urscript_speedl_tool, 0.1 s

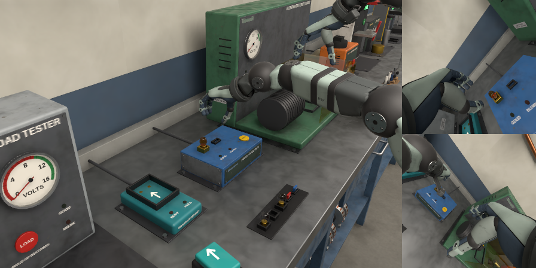R 290 246 860, 0 100 0, -78 0 63, 81, tips 13 -10 103, 18 89 104, 3 90 105, -11 90 102. L 36 396 845, -23 96 16, 75 28 -60, 40, tips 13 -13 105, 18 -65 105, 3 -66 105, -10 -66 102. Camera 1499, -1 48 88, 100 2 0

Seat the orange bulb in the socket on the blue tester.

speedl(in_tool([0.000, 0.000, 0.000, 0.00, 0.00, 0.00]), a=5) # right
rq_move(0) # right
set_thumb([0.000, 0.000, 0.000]) # right
set_index([0.000, 0.000, 0.000]) # right
set_middle([0.000, 0.000, 0.000]) # right
set_ring([0.000, 0.000, 0.000]) # right
speedl(in_tool([-0.001, 0.006, -0.006, 0.00, 0.00, 0.00]), a=5) # left
rq_move(128) # left
set_thumb([0.000, 0.000, 0.000]) # left
set_index([0.000, 0.000, 0.000]) # left
set_middle([0.000, 0.000, 0.000]) # left
set_ring([0.000, 0.000, 0.000]) # left
